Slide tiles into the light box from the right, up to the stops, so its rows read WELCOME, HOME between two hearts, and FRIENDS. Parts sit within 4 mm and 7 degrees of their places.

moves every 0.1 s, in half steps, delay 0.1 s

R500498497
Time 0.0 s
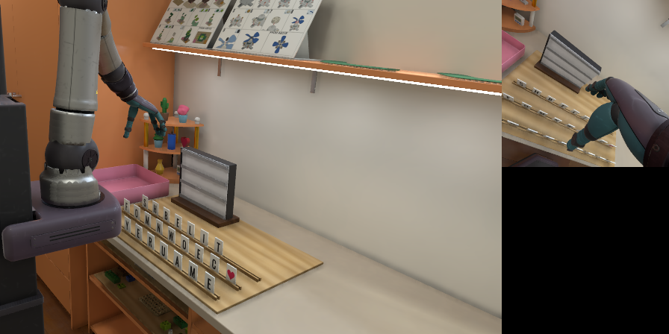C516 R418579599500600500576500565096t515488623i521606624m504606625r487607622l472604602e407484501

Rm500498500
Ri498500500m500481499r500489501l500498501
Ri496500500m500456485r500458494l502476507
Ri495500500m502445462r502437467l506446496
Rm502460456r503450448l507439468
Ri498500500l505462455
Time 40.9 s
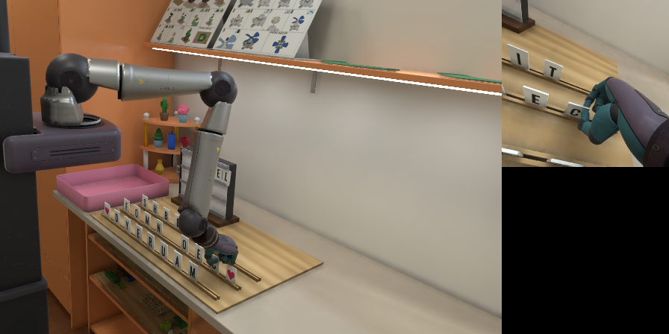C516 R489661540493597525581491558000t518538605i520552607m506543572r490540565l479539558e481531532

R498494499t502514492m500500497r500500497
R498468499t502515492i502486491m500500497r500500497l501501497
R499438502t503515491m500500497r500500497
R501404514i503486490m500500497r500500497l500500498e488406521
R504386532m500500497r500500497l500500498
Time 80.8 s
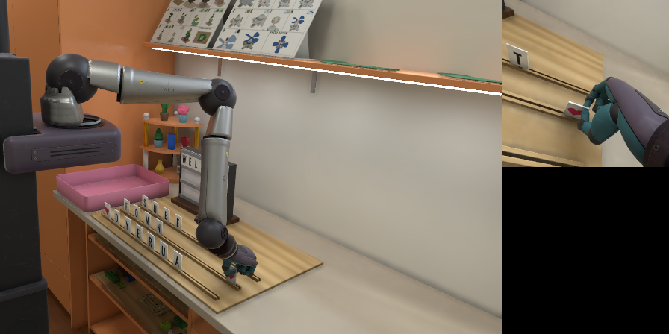C516 R503661526493597525581491558000t518537606i519552607m506544571r490540563l479539557e481535532

R498406514m500500497r500500497l501501498
R497392534m500500497r500500497l500500498e481398544
R497410571i503486490m500500497r500500497l500500498
R496438604
R495468630m500500497r500501498l500501498
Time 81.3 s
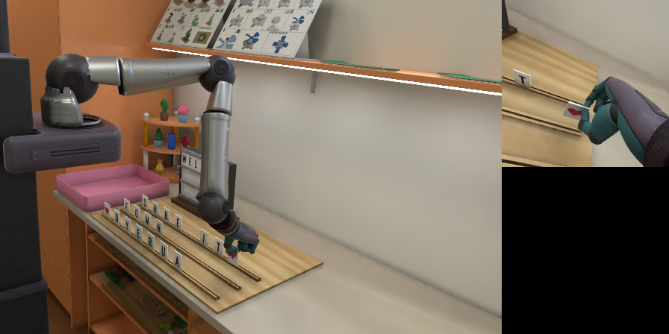C516 R503643533494597524581491558000t518538606i519552608m506544567r490540559l479540553e477517542

R496482638
R495488640
R495490640m500501498r499501499l500501499e451476571
R495490640e449480567
R495492640e449484564
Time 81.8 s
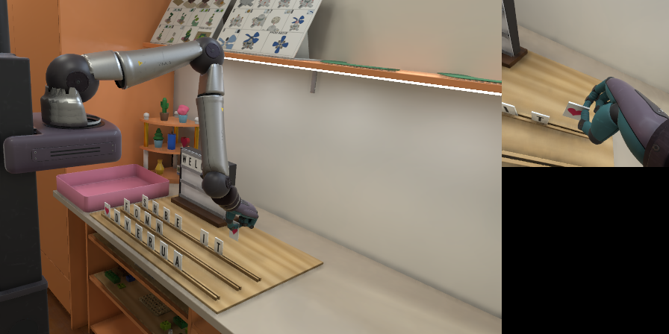C516 R502639563493597524581491558000t518538606i519552608m507544563r490541557l478541551e467510556

R496490638r500501499e451486555
R496490638e450488552
R496490638e454496548
R496490638e453498547
R496490638e455504543
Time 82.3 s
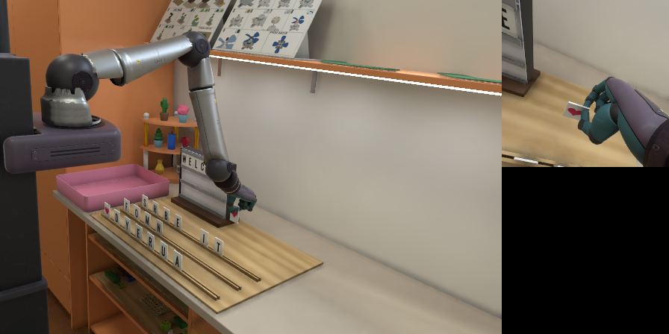C516 R501638593493597524581491558000t518538606i519552608m506545563r490542556l478542551e457508567

R497490634e458510540
R496490617e469512531
R496492591e475510523
R497496553e486510514
Re492510509
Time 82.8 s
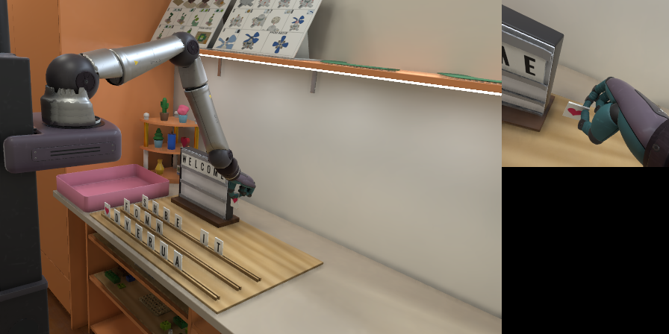C516 R500636619493597524581491558000t518538606i519552608m506545563r490542556l478542551e450509574

hold
R501496498
hold
R498498499
R494498500504498501500
R489500504507498504500
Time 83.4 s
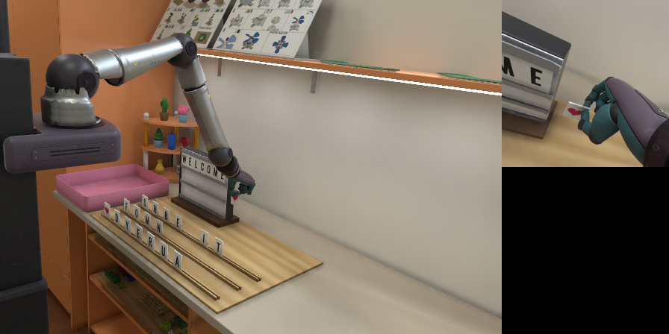C516 R500636621494597524581491558000t518538606i519552608m506545563r490542556l478542551e449510574

R484500510
R479500519504500501500
R475498523
R472498526
R471498528
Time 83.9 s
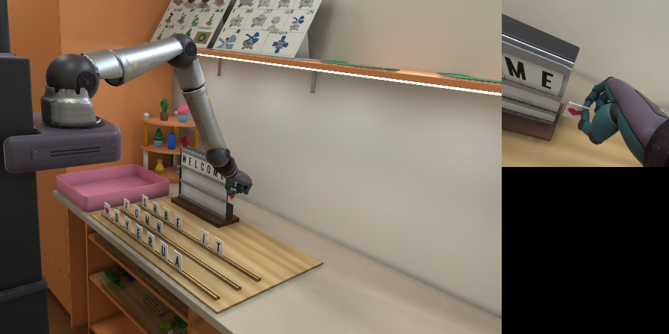C516 R496636625492596528581490558000t518538606i519552608m506545563r490542556l478542551e447510576

R471498528
R474498528
R479498522
R487498512
hold
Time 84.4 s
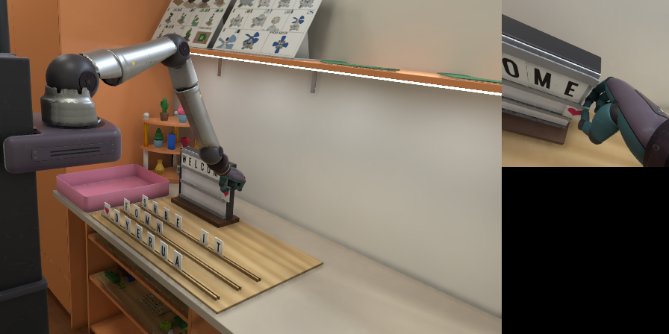C516 R491636631492596528581490558000t518538606i519552608m506545563r490542556l478542551e442511579

hold
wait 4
R500498494
hold
hold
R500498497
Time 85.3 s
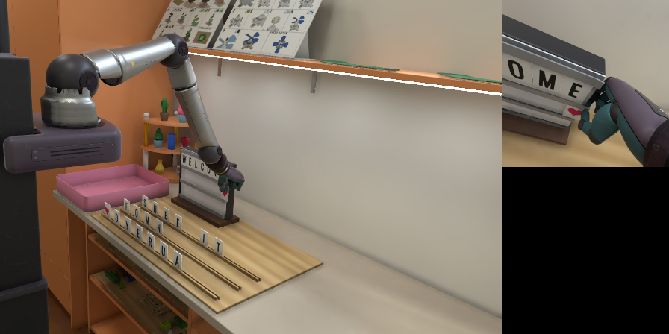C516 R491636631492596528581490558000t518538606i519552608m506545563r490542556l478542551e442511579

hold
hold
Rt501508495i501492495
Rt501500500i500499500
Rt500497500i499502500
Rt499495501i497504500
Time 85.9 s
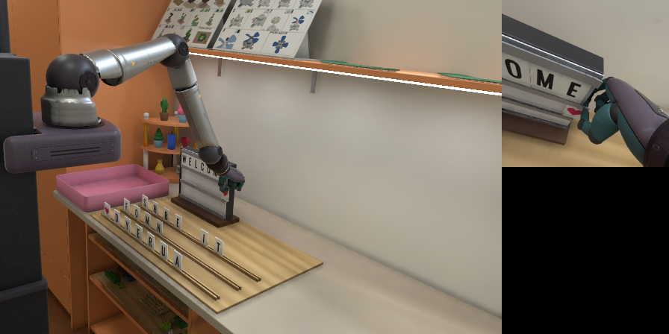C516 R491636631492596528581490558000t518537606i520552608m506545563r490542556l478542551e442511579

Rt499492500i498511499m500499503r500499502l500499501
Rt500494501m500499506r500497503l501497503
Rt500499500i499506500r500499506l500498505
Rm500500506r500500504l500499503
R509498486m500500506r500500503l500500502
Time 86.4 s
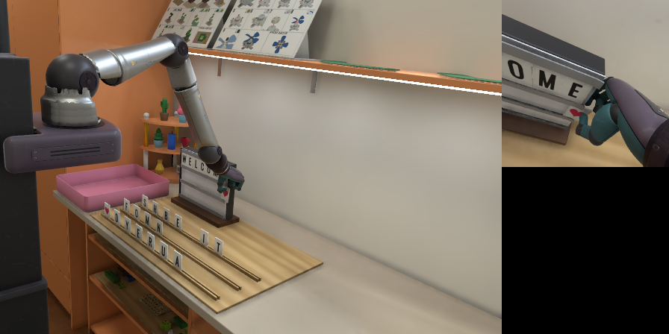C516 R491636631492596528581490558007t518531607i518563608m506544569r490540562l478539555e442511579

R524496468r500500502l501500502e522500487
R525498448r500500502
R506504434r500500502
R470512427497500500500r500500502l500500502
R433518425496502499500r500500502
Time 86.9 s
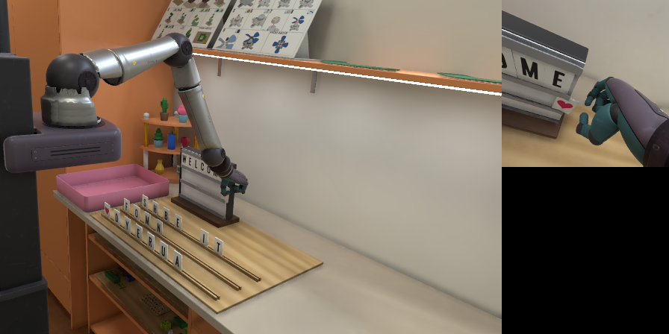C516 R492637621492596527581490558006t518532606i518563608m506544574r490540565l479539558e445509577

R402522436m500500501l500500502
R384526454496502499500
R378526483e413514547
R378522514
R380520537
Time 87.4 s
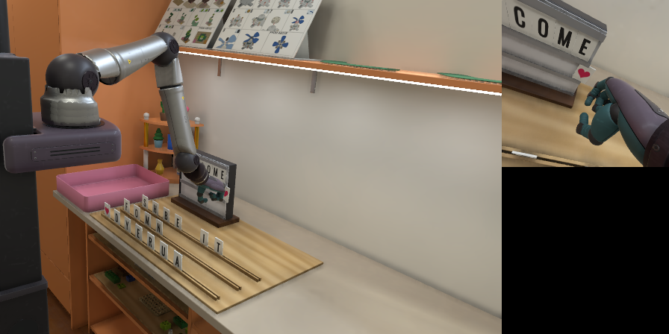C516 R469642614493597525581491558006t518532606i518563608m507544574r490540566l479539560e430511586

R381518551
R383518555
R383516561
R386518561e383524521
R386522561e382530516
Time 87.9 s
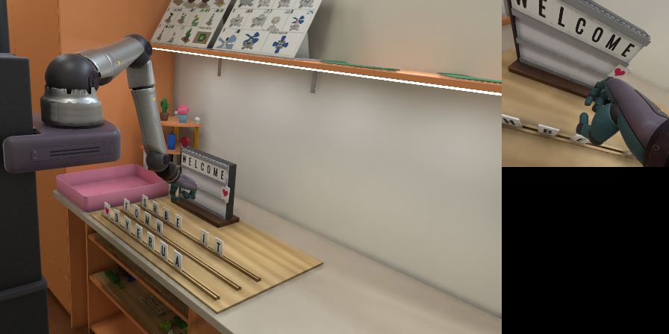C516 R444646626493597525581491558006t518532606i518563608m507544574r490540566l479539560e408514592

R398528553
R417530542
R445526524
R471514512
hold
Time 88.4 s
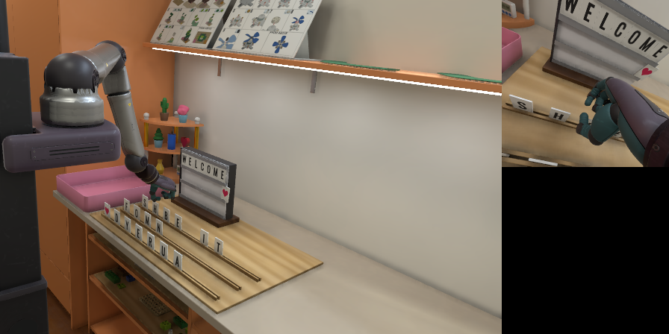C516 R428652634493597524581491558006t518532606i518563608m507544574r490540566l479539560e391520593

hold
hold
R491516508
R483534517
R479548519
R486548514501500498500
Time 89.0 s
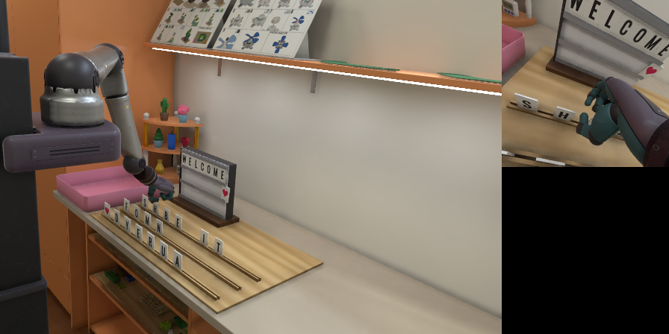C516 R426656637493597525581491558006t518532606i518563608m507544574r490540566l479539560e389525593

R492534506
hold
R498502499500500500500
Rt500505500i500495500
hold
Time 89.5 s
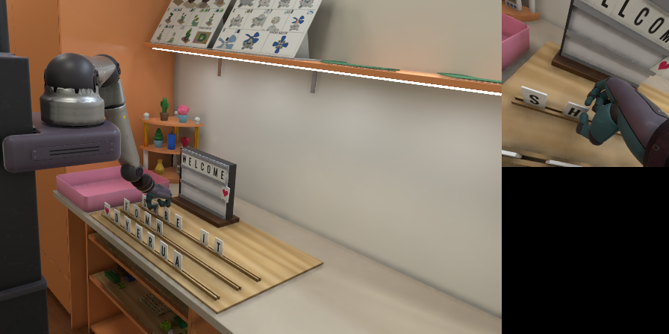C516 R424661638494597525581491558006t518532606i518562608m507544574r490540566l479539560e388530593

Ri500495500
Ri501495500
Ri501495500
Rt500501500i501495500
Rt500502500i500496500
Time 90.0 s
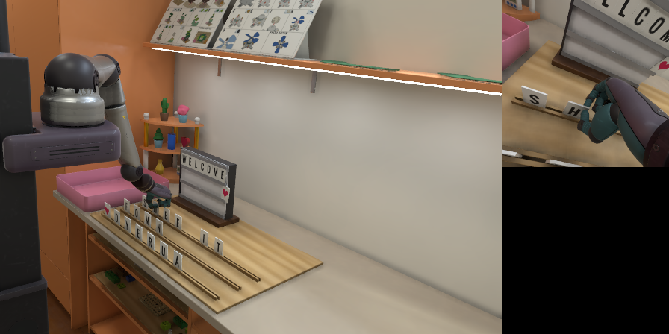C516 R424661638493597525581491558000t518537607i519554608m507544574r490540566l479539560e388530593

Rt500499499i500499499
Rt501505496i501495496m500500498r500500499l500500499
Rt501512493i502489492m500500497r500500497l501500497
R500494497t502516491i503486491m500500497
R501472496t502515491m500500497r500500497l501501497
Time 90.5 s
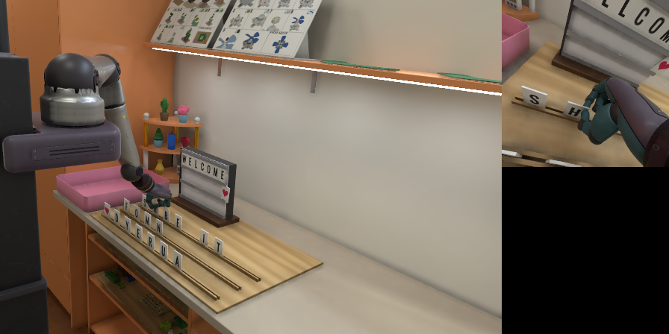C516 R424661638493597525581491558000t518538606i520552607m507544572r490540564l479539558e388530593

R508446494t502516491i503485490m500500497r500500497l501501497
R533430483m500500497
R563432469m500500497r500500497l500500498
R594446454
R613460447m500500497r500501497l500500498
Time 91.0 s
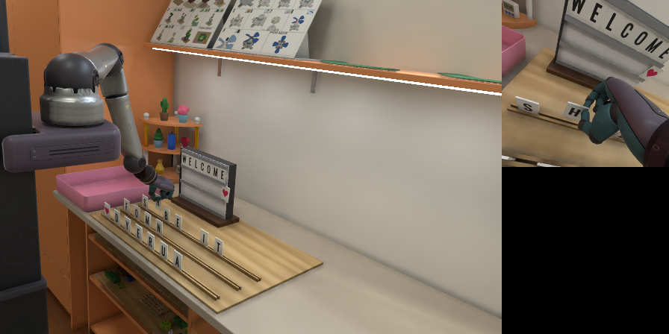C516 R431650635494597525581491558000t517538606i519552608m507544568r490540560l479540554e396518593

R622468443e610470488
R622470443500498500500m500500497l500501498
R622472443r499501498
R622470443
R622472443m500501499r500501499l500501499
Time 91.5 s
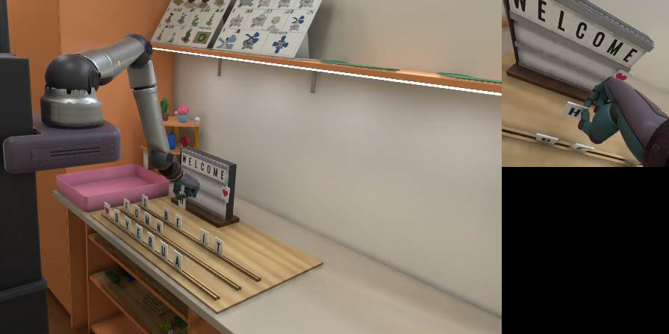C516 R456644624493597524581491558000t517538606i519552608m507544564r490542557l478541551e420512589

R622472443e604478457
R622472446e601482452
R624472456e598484446
R625476480e591492446
R623480507e578502451
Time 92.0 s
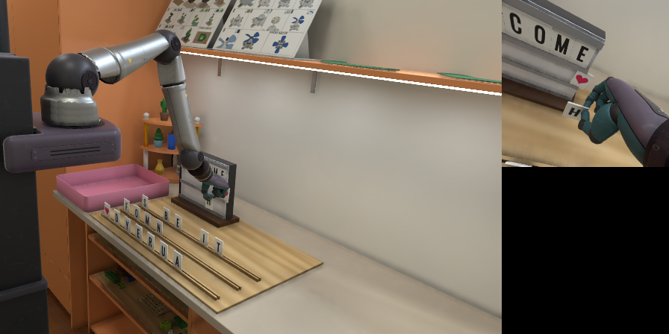C516 R483638614493597524581491558000t517538606i519552608m507545563r490542556l478542551e442508578

R601486533
R574492542
R539496531
R517496514
R504496501
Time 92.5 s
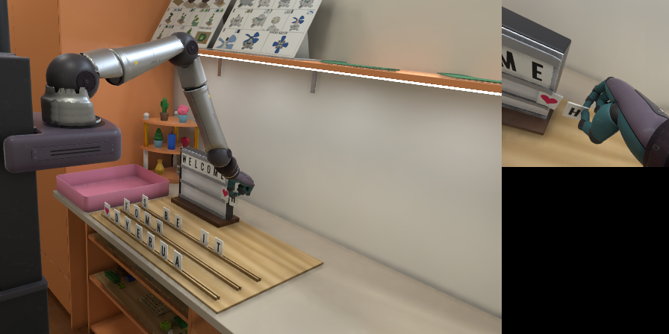C516 R500636620493597524581491559000t517538606i519552608m507545563r490542556l478542551e451509573

hold
hold
R495500503506500502500
R488500508509500505500
R481500516
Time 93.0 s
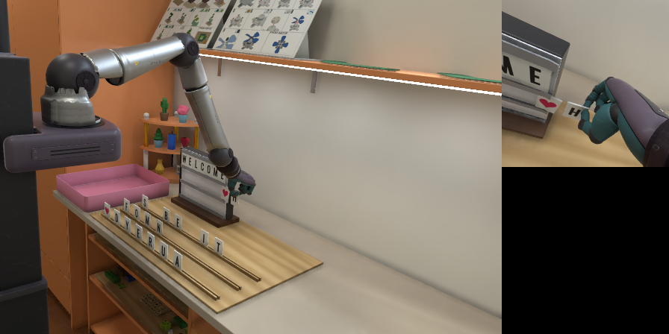C516 R500636621492596526581491558000t517538606i519552608m507545563r490542556l478542551e451510573

R478498520
R474498525
R472498526
R471498528
R469498531
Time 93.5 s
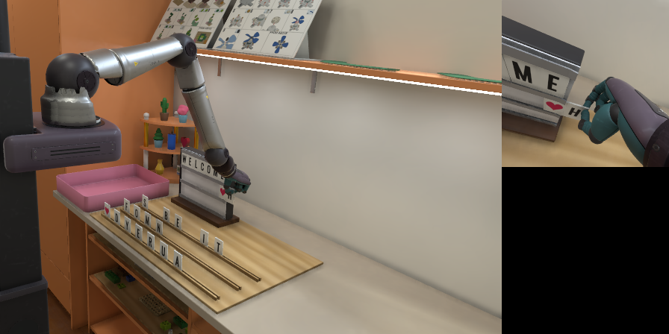C516 R495636626491596528581490558000t517538606i519552608m507545563r490542556l478542551e448510575

R471500528
R475500523
hold
R493498505
hold
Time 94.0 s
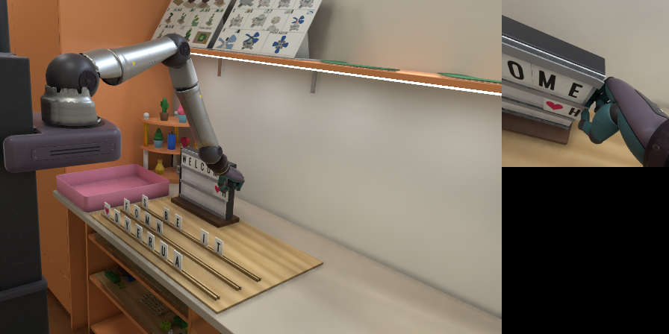C516 R490636631491596528581490558000t517538606i519552608m507545563r490542556l478542551e444510579

hold
Rt502512493i503488492r499501500
Rt501504498i501496498r500501500
Rt500499500i500501500r500499500
Rt500497500i500503500r500499500
Rt500494501i499505500
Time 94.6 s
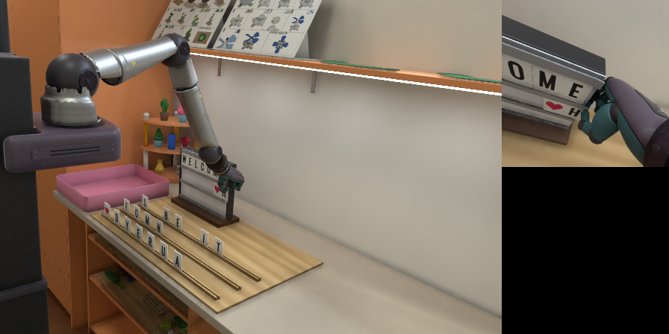C516 R490636631491596528581490558000t517537606i519553608m507545563r490542556l478542551e443510579

Rt500491500i498511499m500499505r500499504l500499503
Rt500496500m500498507
Ri499505500m500499507r500499507l501498506
R502498494t500502500i500500501m499500506l500499503
R517496477i500499500r500500504
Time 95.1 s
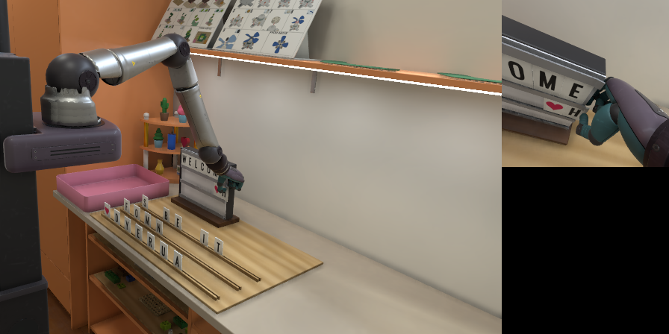C516 R490636631491596528581490558007t517531607i518563608m507543571r490540563l478540556e443510579

R529496459i500499500l500500502
R519500440m500500501r500500502
R490508431498500499500e498494499
R448516425497500497500l500500502
R417520427495502496500m500501501
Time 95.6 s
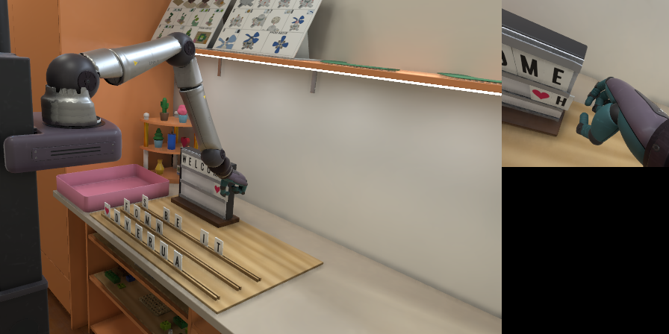C516 R491637620492596527581490558006t517532607i518563608m506543573r490540566l478539558e445509577

R394522437l501500501
R384524452497502497500
R377522472
R373520492
R372518509e403514541
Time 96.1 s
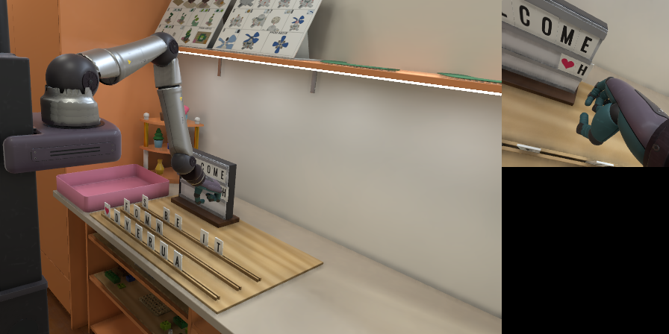C516 R467642611494596526581490557006t517532607i518563608m506544574r490540566l479540559e430511585

R372516518
R374516522
R373514523
R373514523
R373516523
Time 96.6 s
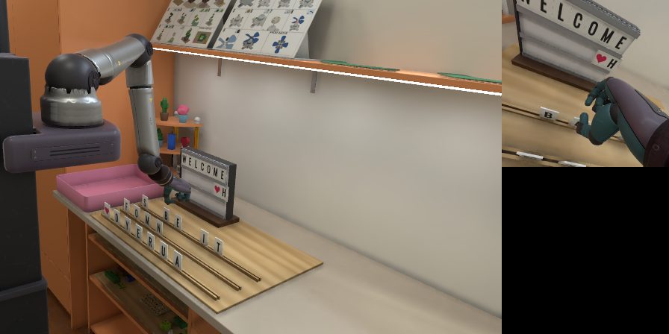C516 R439646616494597525581490557006t517532607i518563608m506544574r490540566l479540559e409513592

R373520523e393516509
R378524523e397520504
R398526518e408524501
R423526514e433528498
R455520507e462518499
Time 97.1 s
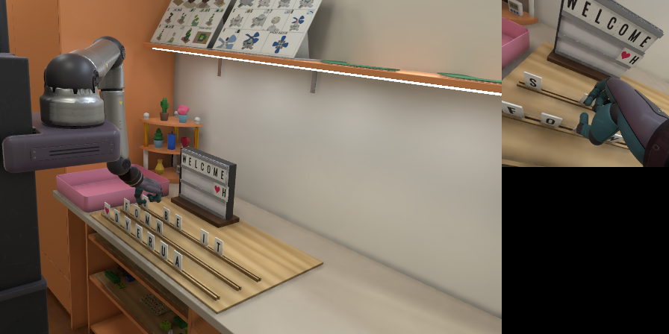C516 R416651621494597525581490558006t517532607i518563608m506544574r490540566l479540559e389518592

R480510502e487510500
hold
hold
R500498497
R498502499
R491516508
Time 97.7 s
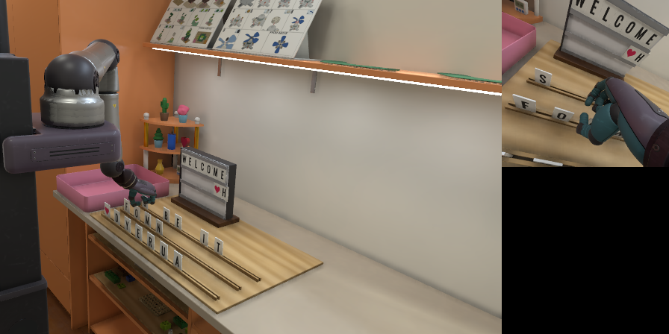C516 R413653621494597525581490557006t517532607i518563608m506544574r490540566l479540559e387519592

R483532514
R480546517
R484546513
R492534506498498499500
R496516502
